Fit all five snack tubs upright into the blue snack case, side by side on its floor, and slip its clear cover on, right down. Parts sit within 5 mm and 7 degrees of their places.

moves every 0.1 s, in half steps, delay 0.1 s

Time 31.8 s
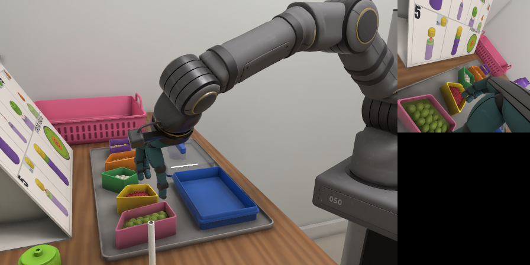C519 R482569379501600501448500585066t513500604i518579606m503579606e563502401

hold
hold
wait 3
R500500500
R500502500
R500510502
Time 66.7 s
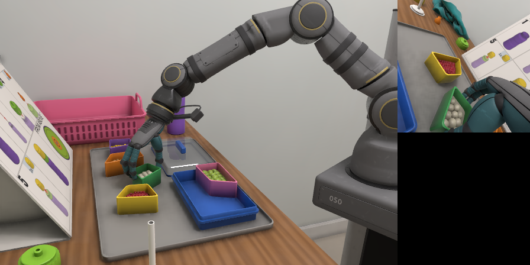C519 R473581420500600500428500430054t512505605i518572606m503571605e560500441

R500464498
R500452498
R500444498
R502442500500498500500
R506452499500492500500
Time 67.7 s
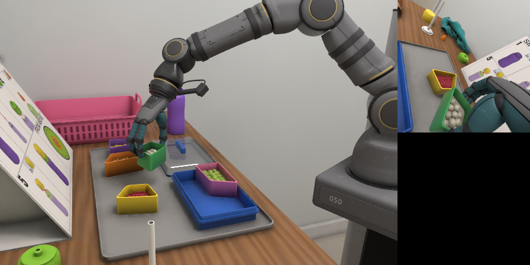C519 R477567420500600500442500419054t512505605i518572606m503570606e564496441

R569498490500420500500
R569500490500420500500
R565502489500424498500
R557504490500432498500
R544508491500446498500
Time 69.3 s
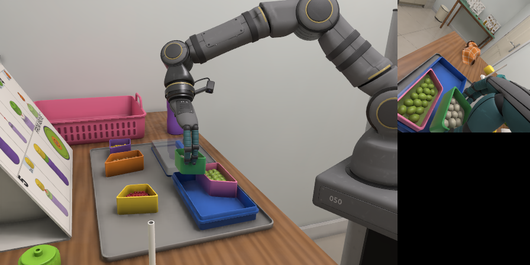C519 R497569417500600500518500402054t512505605i518572606m503570606e563498444

R500514498
R502514500
R504514501
R504514501
R504514501
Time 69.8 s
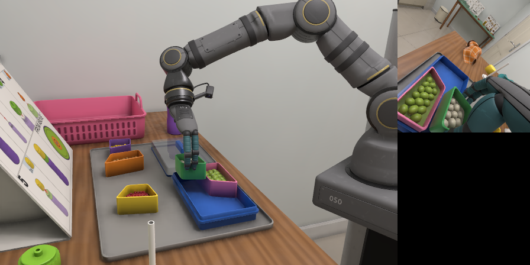C519 R497572416502600499518499402054t513505605i518572606m503570606e562499445

R502514500
R500514500
R500514500
R500514500
R500514500
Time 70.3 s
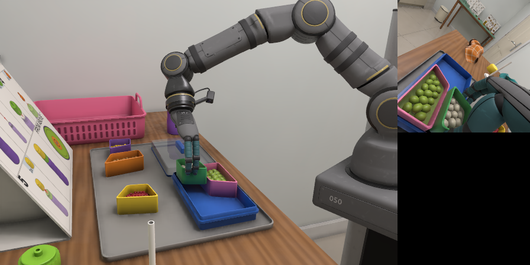C519 R498575417502600499518499402054t513505605i518572606m503570606e562500445

R500516502
R498516502
R498516502
R498514502
R500514500
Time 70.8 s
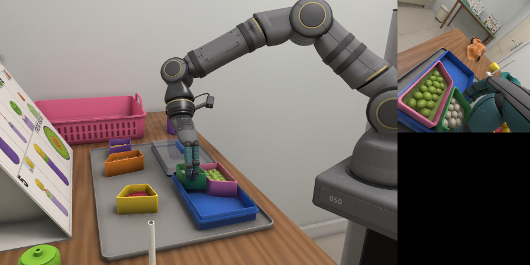C519 R497578417502600499518499402054t513505605i518572606m503570606e561501446

R500510500
hold
hold
hold
Rt500508500i499495500m500497500
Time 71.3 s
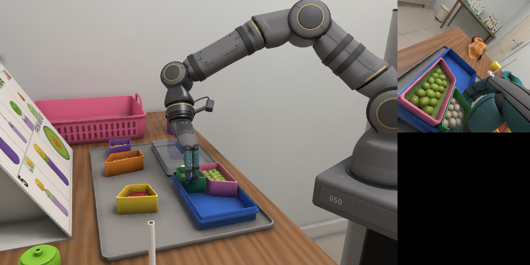C519 R497580417501600499518499402054t513505605i518572606m503570606e560502446

Rt500503500i500498500m500499500
Rt500499500i500501500m500501500
Rt500499500i500501500m500501500
Rt500498500i500502500m500502500
Rt500498500i500503500m500503500
Rt500497500i500503500m500504500
Ri500503500m500505500
Rt500498500i500503500m500506500
R500494500t500498500i500503500
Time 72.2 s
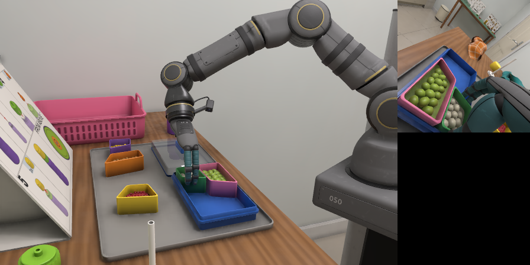C519 R497580417501600499518499402062t513501605i518576606m503575606e560502446

R500486500
R500474498
R501464496t500502500i500499500m500498500
R501462484500496502500t500504500i500496500m500496500
R504466466500490502500
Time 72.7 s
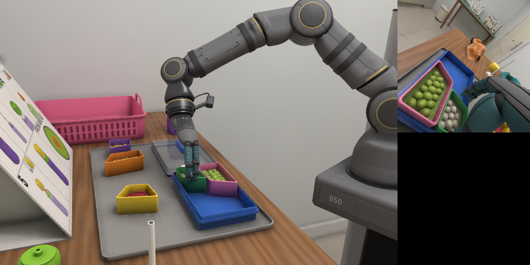C519 R497577417501600499518499402068t513499605i518579606m503579606e561500446

R506472432500480502500i500499500m500500499
R511478400500470502500t500507500i500496500m500498499
R513484376499464504500t500500499i500501500m500500499
R515488367499462504500t500504500i500497500m500497500
R516492365499460506500t500498500i500501500m500500501
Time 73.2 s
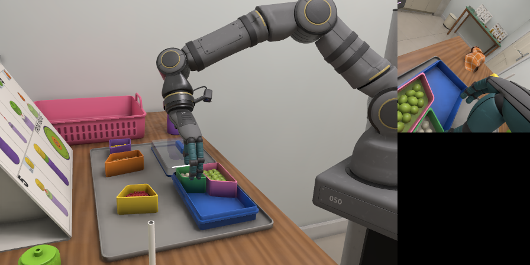C519 R499571404500600499532499405057t513506605i518574606m503575605e560499440

R516494365499460504500
R516498365497460504500t500498500m500501500
R514500364497460504500
R514502364497460506500
R516502365497460506500
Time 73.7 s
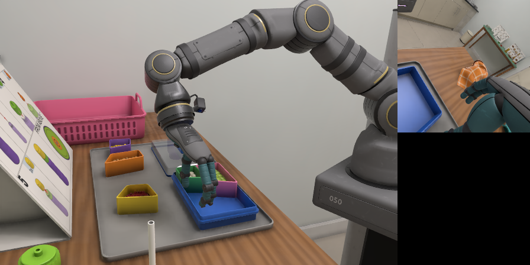C519 R502570376497600498557500418059t513504605i518575606m503575605e554504428

R514502373497462504500
R514504387497466504500
R509506412497474504500
R507508438498482502500
R504506466
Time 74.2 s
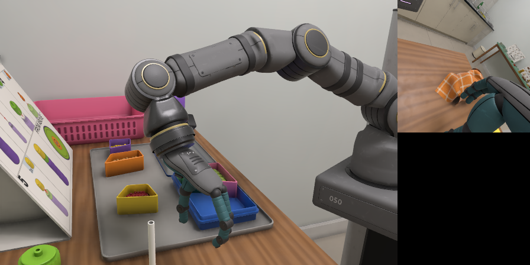C519 R505571352496600496576500435059t513504605i518575606m503576605e549516411

hold
hold
hold
hold
B500497496
B499489485
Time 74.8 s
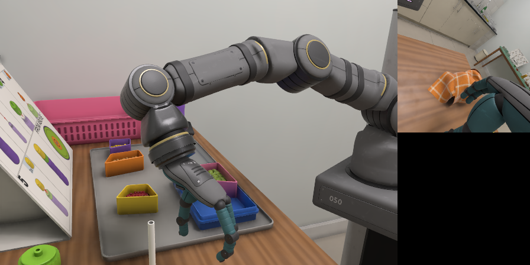C519 R505572347496600495578500438059t513504605i518575606m503576605e549519407

B498477469
B496465453
B495455441
B494448432
B494445428
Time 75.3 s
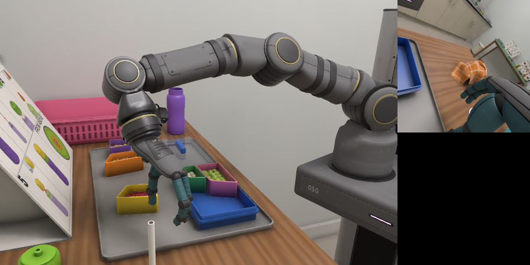C519 R484572378495600496568500427059t513504605i518575606m503576605e534519435

B493446428
B493450432
B495457441
B497466454
B498477470
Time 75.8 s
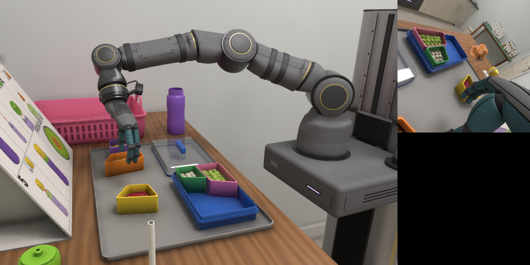C519 R461572428494600496551500414059t513504605i518575606m503576605e523519468

B499489486
hold
hold
hold
hold
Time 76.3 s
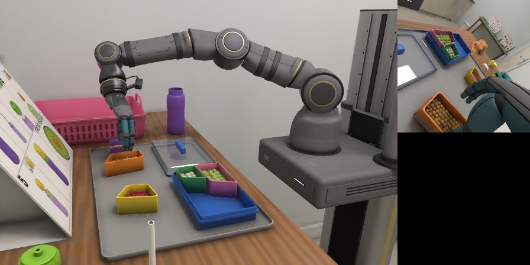C519 R457572441494600497546500411059t513504605i518575606m503576605e521519478

R500508500
R500518498
R500530498
R498536498
R498538498
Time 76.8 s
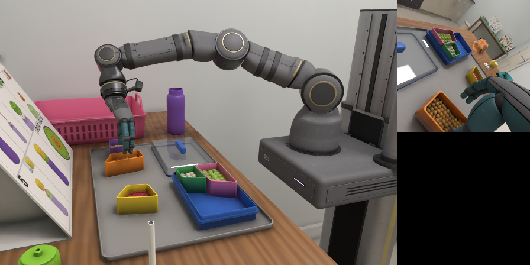C519 R457575441494600497546500411059t513504605i518575606m503576605e521520478

R498534498500498500500
R498526498
R498516500t500503500i500499500m500497500
R500508500t500505500i500497500m500495500
Rm500495500
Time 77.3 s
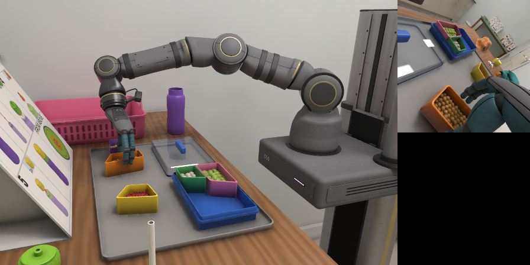C519 R456580440494600497547500412059t513504605i518575606m503575605e520522478

Rt500505500i500497500m500495500
Rt500504500i500497500m500495500
Rt500504500i500497500m500495500
Rt500499500i500496500m500501500
Ri500496500m500501500
Ri500496500
